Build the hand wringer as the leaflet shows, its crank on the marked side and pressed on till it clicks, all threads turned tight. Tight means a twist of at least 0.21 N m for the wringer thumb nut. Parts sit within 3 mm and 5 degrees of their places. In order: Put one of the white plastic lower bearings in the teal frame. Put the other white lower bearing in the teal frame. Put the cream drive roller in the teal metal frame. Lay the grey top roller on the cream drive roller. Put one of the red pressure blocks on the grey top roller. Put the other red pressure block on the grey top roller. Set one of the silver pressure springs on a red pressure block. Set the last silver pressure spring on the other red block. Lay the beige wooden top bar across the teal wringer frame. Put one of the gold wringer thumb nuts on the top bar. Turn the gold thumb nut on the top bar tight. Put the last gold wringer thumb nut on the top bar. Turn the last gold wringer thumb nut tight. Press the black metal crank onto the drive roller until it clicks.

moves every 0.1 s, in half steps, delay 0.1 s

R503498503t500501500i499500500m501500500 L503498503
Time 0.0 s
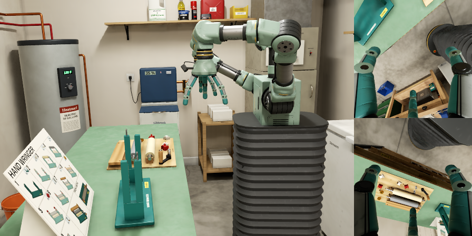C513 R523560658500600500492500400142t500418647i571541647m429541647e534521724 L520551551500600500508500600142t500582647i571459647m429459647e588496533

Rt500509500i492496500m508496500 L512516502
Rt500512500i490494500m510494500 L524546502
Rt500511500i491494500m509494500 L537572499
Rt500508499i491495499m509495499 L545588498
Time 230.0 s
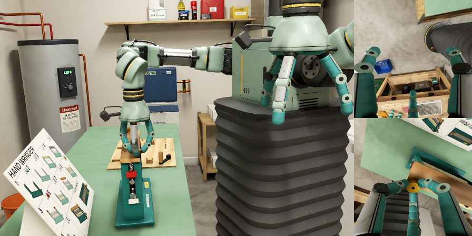C513 R464574480500600500509500600022t500481646i517509646m484510646e458508550 L546527388500600500461500592142t500582647i571459647m429459647e617463390

R500500503502656501500
R499500504502656501500
R501498506500656500500e500544497 Le496500499
R501500506500656500500
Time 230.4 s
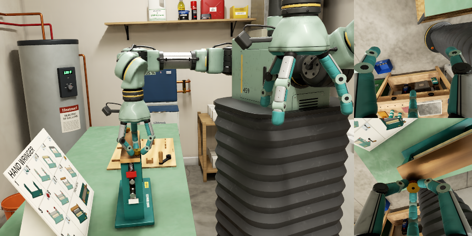C513 R464574480500600501580499560022t500481646i517510646m483510646e457513550 L546527388500600500461500592142t500582647i571459647m429459647e617463390

R501500506500656500500
R501500506500656500500
R502500504500656500500
R502498504500656500500
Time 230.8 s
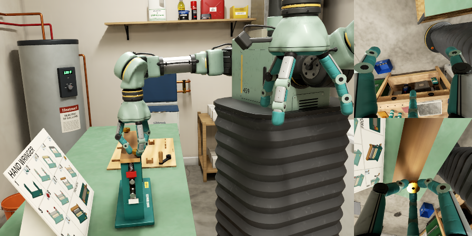C513 R463574480501600500596499471022t500481646i516510646m483510646e457521550 L546527388500600500461500592142t500582647i571459647m429459647e617463390

R502500504500658500500
R502500504500658500500t501506498i489494495m510495496
R502500504500656500500t500502499i496498498m503498498e507548488
R502500504500648500500t500499500i501500500m499500500
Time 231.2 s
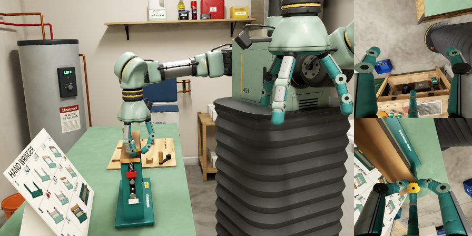C513 R463574480501600500552499414022t500481646i517510646m484510646e458526550 L546527388500600500461500592142t500582647i571459647m429459647e617463390

R502500504500610500500t500498500i501501500m498501500
Rt500497500i502502500m497501500
R503498503500528500500t500497500
Rt500498500m498501500
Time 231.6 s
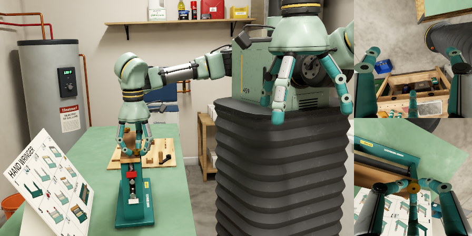C513 R464575480501600500489500401027t500479646i519511647m482511646e459532549 L546527388500600500461500592142t500582647i571459647m429459647e617463390

hold
Ri501501500
Rt500499500m499500500
R500498503500492500500
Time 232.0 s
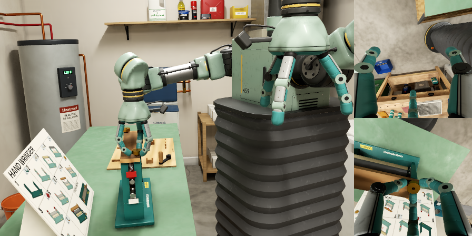C513 R464575480500600500485500401031t500477646i520512646m480512646e459532549 L546527388500600500461500592142t500582647i571459647m429459647e617463390

R500498503500452500500t500498500i501500500m499500500
R500498503500404500500
R500496503500366500500
R500496503500348500500
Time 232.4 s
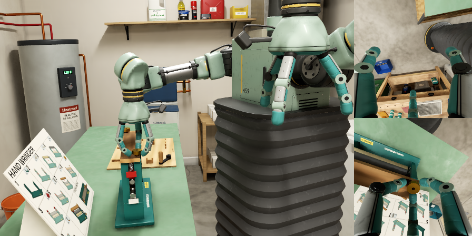C513 R464575480500600500513500401033t500475646i521513646m479512646e458529549 L546527388500600500461500592142t500582647i571459647m429459647e617463390

R502496501500342500500e496458499
R502498501500340500500
R502498501498338499500
R500498503498338499500
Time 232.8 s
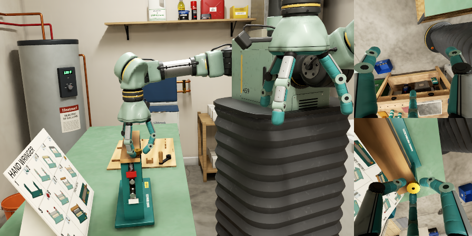C513 R464575480500600501576500435033t500475646i521512646m479512646e458524550 L546527388500600500461500592142t500582647i571459647m429459647e617463390

R502498504498338499500
R503496503500338500500
R503496503500338500500
R503496503500336500500
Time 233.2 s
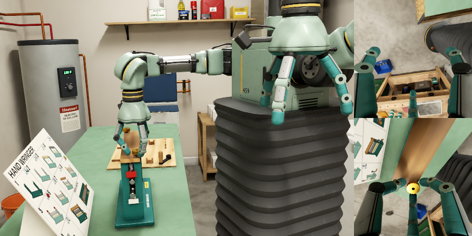C513 R464575480500600501596499526033t500475646i521512646m479512646e457515550 L546527388500600500461500592142t500582647i571459647m429459647e617463390

R503498503500336500500
R502498504498336499500
R502498504498338499500e503470497
R502496504498338499500
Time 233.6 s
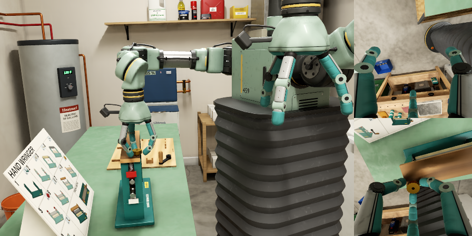C513 R464575480500600501542499591033t500475646i521512646m479512646e458509550 L546527388500600500461500592142t500582647i571459647m429459647e617463390

R500496503499338502500
R502496504499338502500
R500498503500338500500
R502498504500338500500
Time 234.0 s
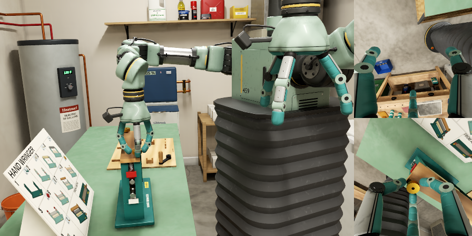C513 R464575480499600500458499591033t500475646i521512646m479512646e458504549 L546527388500600500461500592142t500582647i571459647m429459647e617463390

R500498503500338500500
R502496504500336500500
R500496503500336500500e504482495
R502498504500336500500t500503500i497498500m503498500
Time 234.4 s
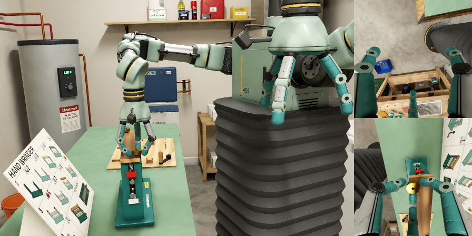C513 R464575480499600500404499526033t500475646i521512646m479512646e459499549 L546527388500600500461500592142t500582647i571459647m429459647e617463390

R500498503500338500500t500510500i492495500m508495500
R500498503500346500500t500502500i496498499m504498499
R500498503500386500500t500501501i498499500m501500500
R502498504500432500500t500502499i496497498m504498498
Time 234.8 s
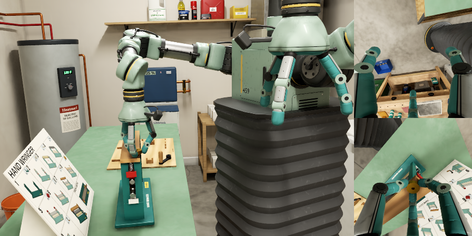C513 R464575480500600499412499453025t500480647i517511647m482510647e459497549 L546527388500600500461500592142t500582647i571459647m429459647e617463390

Rt500508497i492493496m509495496
Rt500507497i493493496m508496497
Rt500507497i493493496m508495496
Rt500507497i492493496m509495496
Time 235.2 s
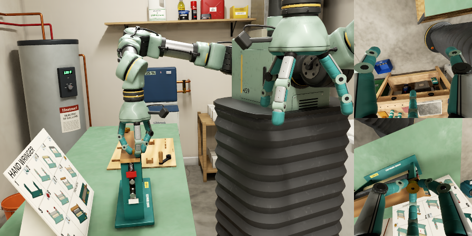C513 R464575480500600499429499430023t500480646i517511646m483510646e460496549 L546527388500600500461500592142t500582647i571459647m429459647e617463390

hold
R502496504500506500500i492493496
R502496504500544500500m508495496
R502496504500590500500
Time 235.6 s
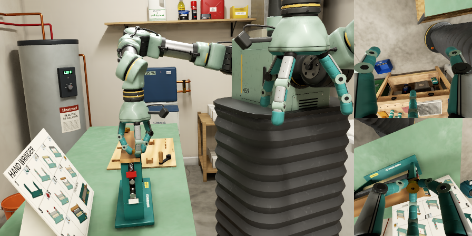C513 R464575480500600499429499430023t500480646i517511646m484510646e460496549 L546527388500600500461500592142t500582647i571459647m429459647e617463390

R503498503500630500500t500508497i490492495m509494496
R503498503500650500500t500509496i488492494m510492495
R503496503500658500500t500510495i487492493m511491494
R503496503500662500500
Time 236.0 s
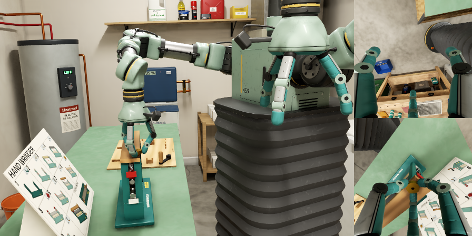C513 R464575480500600500401500488023t500480646i518509646m485510646e459499549 L546527388500600500461500592142t500582647i571459647m429459647e617463390

R503496503500662500500
R503496503499662502500t500510496m510491494e494534501
R503496503499662502500
R503496503499662502500
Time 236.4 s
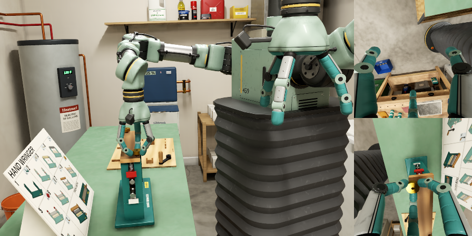C513 R464575480500600500420499559022t500480646i517509646m485510646e459502549 L546527388500600500461500592142t500582647i571459647m429459647e617463390

R502498501500662500500
R502498501500662500500
R502498501500664500500
R500496503499664502500
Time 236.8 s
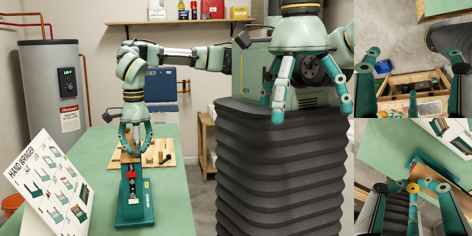C513 R464575480500600501493499600022t500480646i517509646m485510646e458507550 L546527388500600500461500592142t500582647i571459647m429459647e617463390

R500498503499662502500
R500498503499662502500i486493493m510490494
R500498503500662500500
R500496503500662500500e500546497 Le493498499
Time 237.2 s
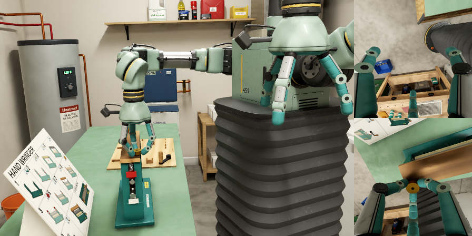C513 R464575480500600501571500570022t500480646i517510646m484510646e457512550 L546527388500600500461500592142t500582647i571459647m429459647e617463390

R500498503500662500500
R500498503500662500500
R500498503500664500500
R500498503500664500500
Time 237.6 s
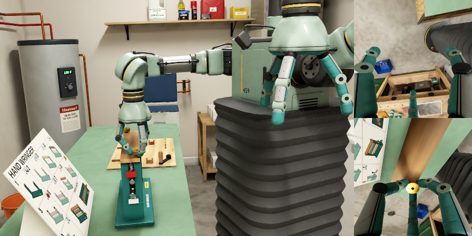C513 R464575480500600500600500491022t500480646i517510646m484509646e457519550 L546527388500600500461500592142t500582647i571459647m429459647e617463390

R500498503500662500500i488492494
R500498503500662500500t500508496i490493495m508492495
R502498504500662500500t500503499i496497499m503497499
R502498504500658500500t500499500i500501500m499500500
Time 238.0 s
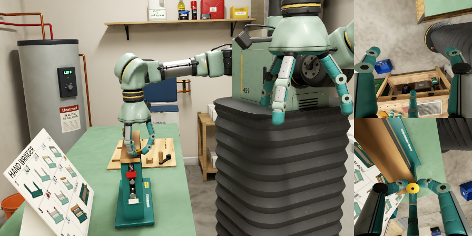C513 R464575480501600500558500418022t500480646i517510646m484509646e458526550 L546527388500600500461500592142t500582647i571459647m429459647e617463390

R501498506500620500500t500498500i501501500m498501500
Rt500497500i502502500m497501500
R502498504
R503498503500510500500t500499500
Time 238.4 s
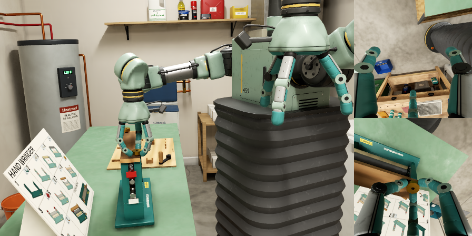C513 R464575480501600500491500400027t500478646i519511647m482511646e459531549 L546527388500600500461500592142t500582647i571459647m429459647e617463390

hold
Ri501501500m498501500
hold
R500496503500492500500t500499500
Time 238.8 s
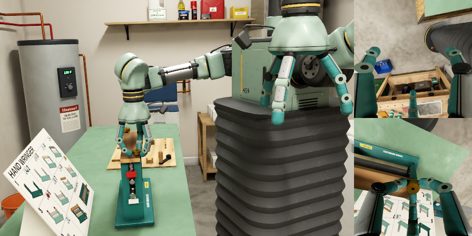C513 R464575480501600500487500401030t500477646i520512647m480511646e459532549 L546527388500600500461500592142t500582647i571459647m429459647e617463390

R500496503500452500500i501500500
R500496503500404500500e496476502
R502498504500366500500
R502498504500348500500t500499500
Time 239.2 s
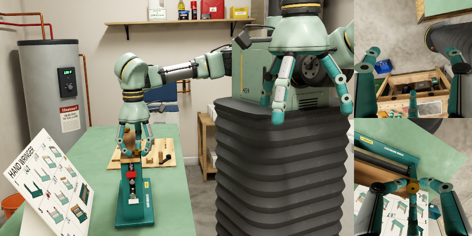C513 R464575480501600500515500401032t500476646i521512647m479512646e458529549 L546527388500600500461500592142t500582647i571459647m429459647e617463390

R502496504500342500500
R500496503500338500500
R502498504500338500500
R502498504500338500500
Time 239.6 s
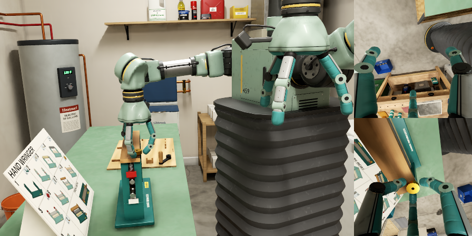C513 R464575480500600501584500445033t500475646i521512647m479512646e457521550 L546527388500600500461500592142t500582647i571459647m429459647e617463390

R502498504498338499500
R502496501498338499500e500464500
R503496503500338500500
R502496501500336500500
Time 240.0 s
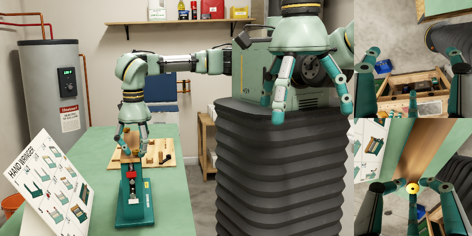C513 R464575480500600501598500518033t500475646i521512647m479512646e457516550 L546527388500600500461500592142t500582647i571459647m429459647e617463390

R502496504500336500500
R502496504500336500500
R502498504500338500500
R502498504500338500500
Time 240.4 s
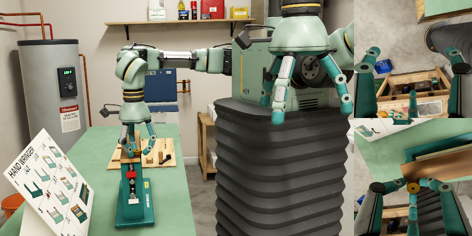C513 R464575480500600501549499587033t500475646i521512647m479512646e458510550 L546527388500600500461500592142t500582647i571459647m429459647e617463390

R502498504500338500500
R500496503500338500500
R500496503500338500500
R500496503500338500500
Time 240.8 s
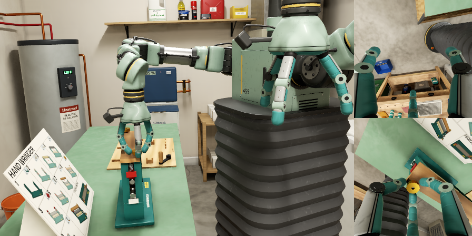C513 R464575480499600500466499594033t500475646i521512647m479512646e458504549 L546527388500600500461500592142t500582647i571459647m429459647e617463390

R502496504498336499500
R502498504498336499500e503484497
R502498504500336500500
R500498503500338500500t500503500i496498500m503498500
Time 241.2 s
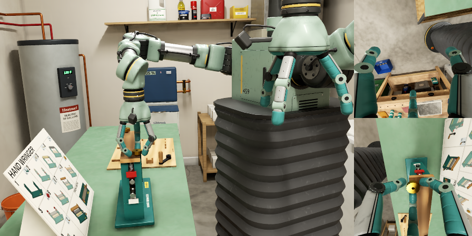C513 R464575480500600500406500534033t500475646i521512647m479512646e459500549 L546527388500600500461500592142t500582647i571459647m429459647e617463390

R500498503500338500500t500510500i495497500m504498500
R500498503500346500500m504498500
R503496503500386500500t500502500i495497499m504498500
R500496503500432500500t500502499i497498499m503499499
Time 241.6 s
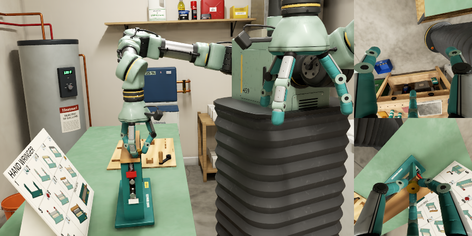C513 R464575480500600500418500443025t500481647i518511647m481510647e460496549 L546527388500600500461500592142t500582647i571459647m429459647e617463390

R500498503500470500500t500506497i492494496m508497496
Rt500511495i488492493m513494493
Rt500512495i486491492m514494493
hold
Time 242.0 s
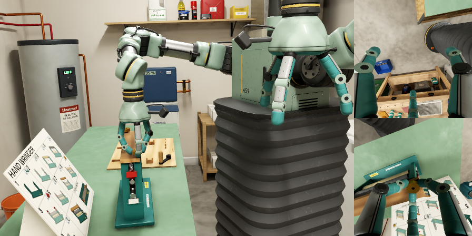C513 R464575480500600500431500428023t500481647i517510647m483509646e460496548 L546527388500600500461500592142t500582647i571459647m429459647e617463390

hold
R502496501500548500500
R502496501500596500500
R502496501500638500500
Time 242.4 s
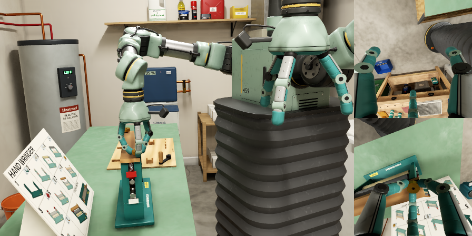C513 R464575480500600500424500435022t500481646i517510647m483509646e460497548 L546527388500600500461500592142t500582647i571459647m429459647e617463390

R502496501499654502500
R502496501499660502500
R502496501499662502500e494530501
R500496503500664500500
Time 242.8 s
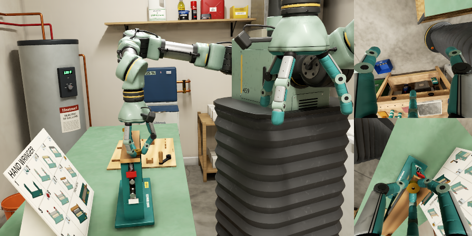C513 R464575480500600500400500499022t500481647i517509647m483509646e459499549 L546527388500600500461500592142t500582647i571459647m429459647e617463390

R500496503500664500500
R500496503500664500500
R500496503500664500500
R500496503500664500500
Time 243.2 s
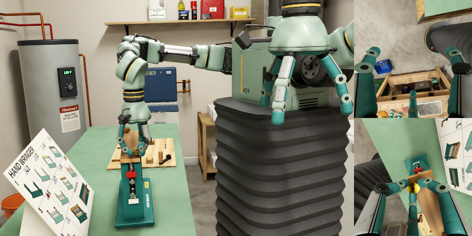C513 R464575480500600500434500576022t500481646i517510647m483509646e458503549 L546527388500600500461500592142t500582647i571459647m429459647e617463390

R500496503500664500500
R500496503500664500500
R502496504500662500500e497538497
R502496504502662501500
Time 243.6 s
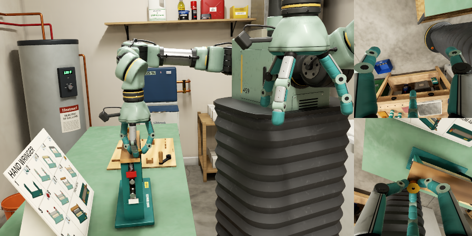C513 R464575480500600500516500599022t500481646i517510647m483509646e458508550 L546527388500600500461500592142t500582647i571459647m429459647e617463390

R502496504502662501500
R502498504500664500500
R502496504500664500500
R502496504500664500500
